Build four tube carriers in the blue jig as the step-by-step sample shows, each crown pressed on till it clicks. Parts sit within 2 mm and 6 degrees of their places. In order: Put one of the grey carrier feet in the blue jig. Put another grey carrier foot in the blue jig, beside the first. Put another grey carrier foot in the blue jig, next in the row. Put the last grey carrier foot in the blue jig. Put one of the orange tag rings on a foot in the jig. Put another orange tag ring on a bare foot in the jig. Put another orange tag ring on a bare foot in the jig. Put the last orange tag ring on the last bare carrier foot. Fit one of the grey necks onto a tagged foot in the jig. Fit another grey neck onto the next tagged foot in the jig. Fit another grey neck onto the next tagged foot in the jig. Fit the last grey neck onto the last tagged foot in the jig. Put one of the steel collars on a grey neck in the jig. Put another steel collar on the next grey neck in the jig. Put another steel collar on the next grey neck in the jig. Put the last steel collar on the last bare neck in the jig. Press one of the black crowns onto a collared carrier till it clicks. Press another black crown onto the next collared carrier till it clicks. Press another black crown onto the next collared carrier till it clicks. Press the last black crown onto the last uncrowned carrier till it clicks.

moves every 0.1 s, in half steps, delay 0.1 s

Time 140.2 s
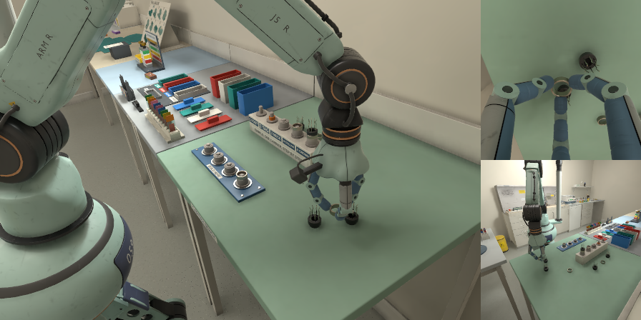C533 R531607368501600500501500600023t500481646i517510646m483510646e465488372

R425492583
R427494583
R427498581
R425500581
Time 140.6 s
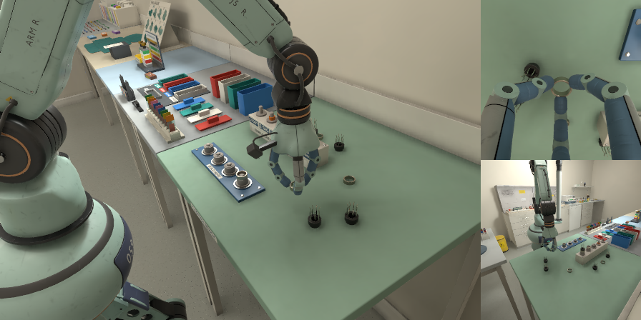C533 R515605386501600500501500600023t500481646i517510646m483510646e454480380

R425502581
R427502583
R427504583
R425506581
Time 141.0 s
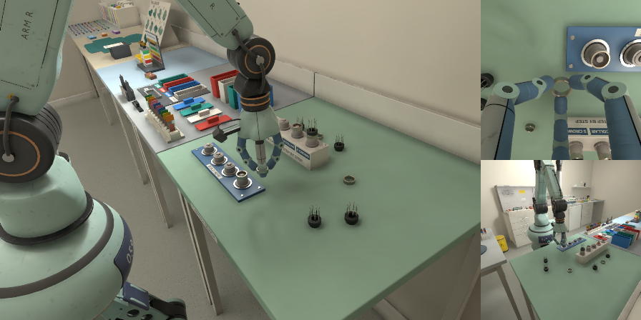C533 R498605404501600499501501600022t500481646i517510646m483510646e446476386

R433508572
R443510562
R458510549
R471510533
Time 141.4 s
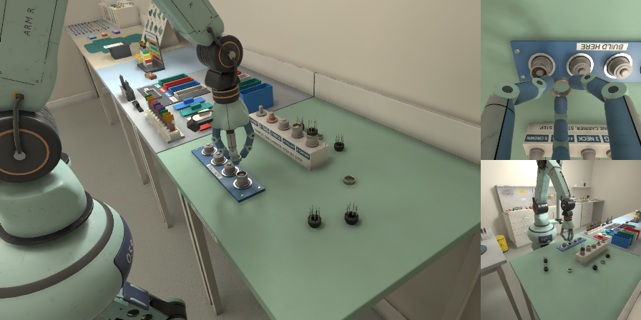C533 R484607420501600499501501600022t500481646i517510646m483510646e441475392

R484506517
hold
hold
hold
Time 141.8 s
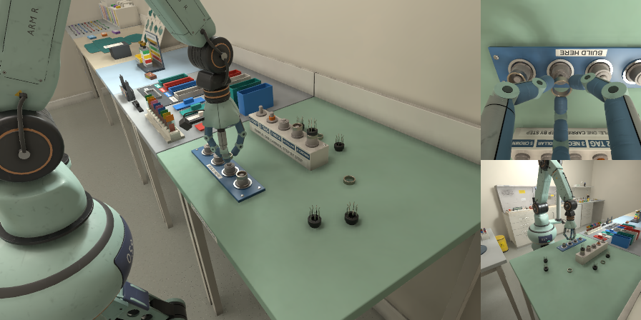C533 R479608425500600500501500600022t500481646i517510646m483510646e440475394

R499516496507500487500
R493528493513500474500
R491522496510500482500
R496514501
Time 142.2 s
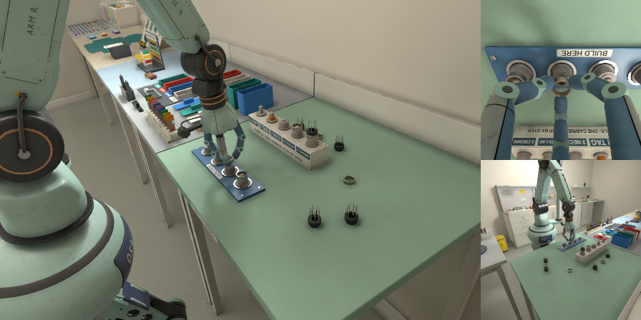C533 R479611424510599504500496600022t500481646i517510646m483510646e440474394

R504508503
R509504504
R510504502493500513500
R506504501489500524500
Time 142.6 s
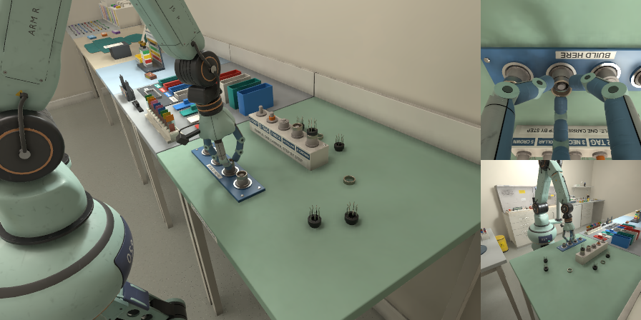C533 R480613425512599506500494600022t500481646i517510646m483510646e441475394

R502504502492500519500
hold
hold
Rt500504498i493497497m506497497
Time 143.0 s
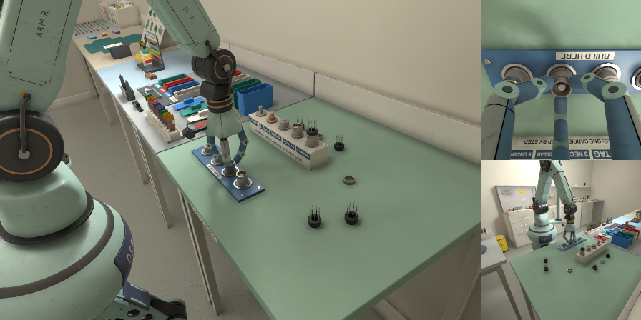C533 R480614425500600500501500600022t500481646i517510646m483509646e444478396

Rt500501499i498499499m502499499
Rt500499500i501500500m499500500
Rt500497500i503501500m497502500
Rt500495500i504502500m496503500
Rt500493500i505503500m495503500
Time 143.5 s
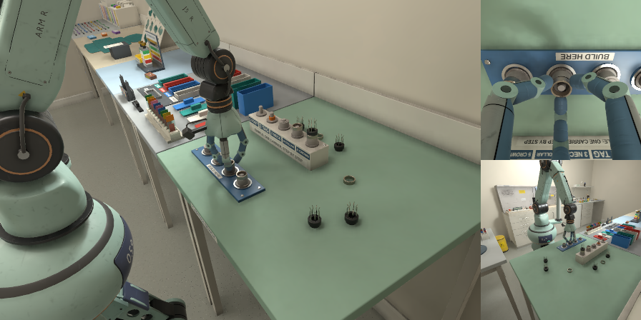C533 R480614425500600500501500600026t500480646i519510646m482510646e444478396

Rt500495500i503502500
hold
R500498500
R502484498
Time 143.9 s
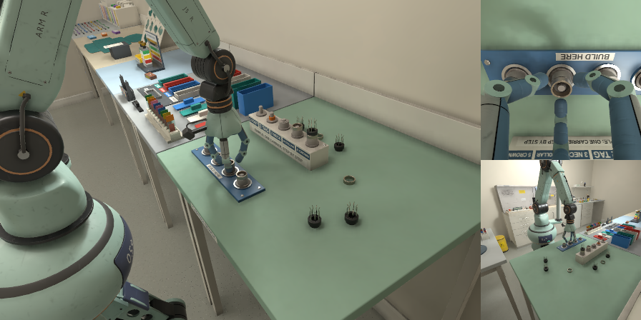C533 R480614425500600500501500600036t500473646i523513646m477513646e444478396

R511470498
R532464492
R556466485
R578474479
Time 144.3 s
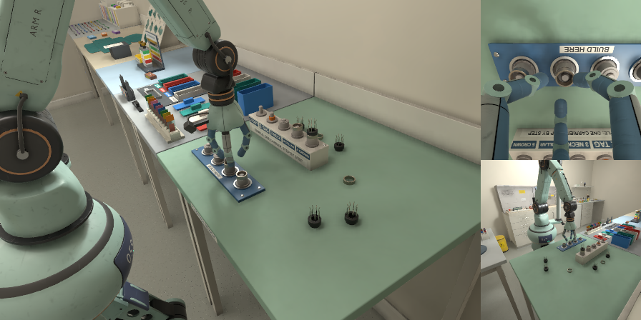C533 R483609424500600500501500600037t500473646i523513646m477513646e442476394

R592484475
R599492475
R599498475
R599504475
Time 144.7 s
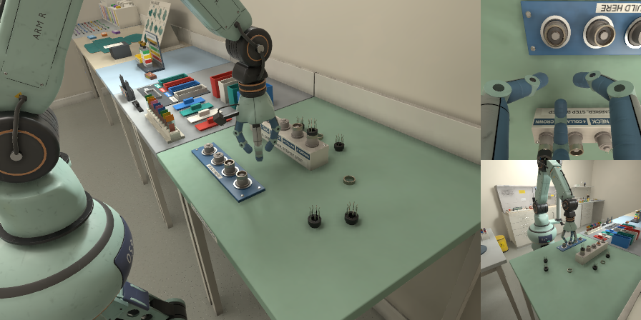C533 R502605419500600501501499600037t500473646i523513646m477513646e449479392

R599508473
R597510474
R597514474
R597518474
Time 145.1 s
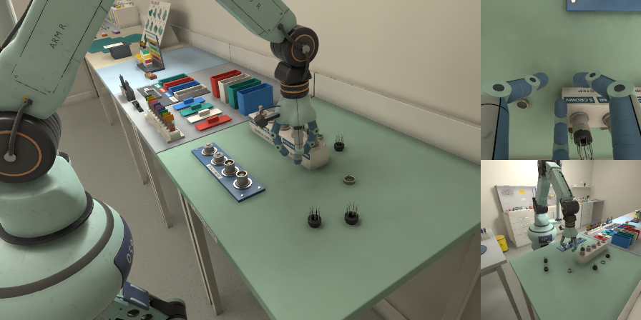C533 R524606413499600501501499600037t500473646i523513646m477513646e461488391

R594522476
R584526478
R569530481
R547530487
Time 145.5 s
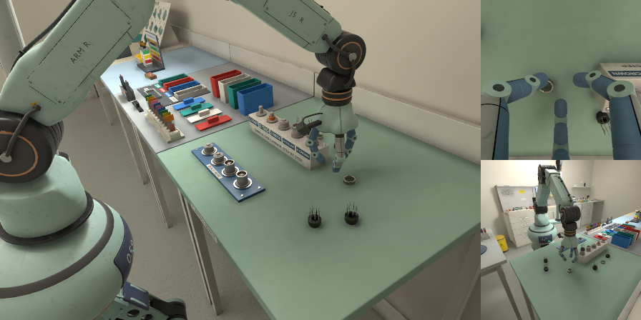C533 R544610408499600500501500600037t500473646i523513646m477513646e474501390

R528526493
R513516498
hold
hold
